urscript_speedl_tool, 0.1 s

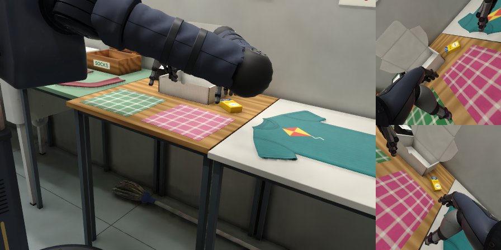R 135 322 1035, -1 100 0, 40 0 91, 95, tips 15 -8 124, 21 101 125, 4 102 125, -12 103 122, -28 102 104. L -72 321 1181, 0 100 0, -74 0 -67, 95, tips 15 8 124, 21 -101 125, 4 -102 125, -12 -102 122, -28 -102 104. Base. Camera 445, 2 39 92, 100 -6 0

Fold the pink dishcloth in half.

speedl(in_tool([0.019, 0.003, 0.045, 0.00, 0.00, 0.00]), a=5) # right
rq_move(58) # right
set_thumb([0.001, 0.033, 0.001]) # right
set_index([0.000, -0.032, 0.001]) # right
set_middle([0.000, -0.035, 0.000]) # right
set_ring([0.000, -0.033, 0.001]) # right
set_little([0.005, -0.027, 0.008]) # right
speedl(in_tool([0.016, -0.004, 0.046, 0.00, 0.00, 0.00]), a=5) # left
rq_move(58) # left
set_thumb([0.001, -0.036, 0.001]) # left
set_index([-0.001, 0.037, 0.002]) # left
set_middle([0.000, 0.035, 0.000]) # left
set_ring([0.000, 0.036, 0.001]) # left
set_little([0.005, 0.027, 0.008]) # left
set_base([0.000, 0.000, 0.00])
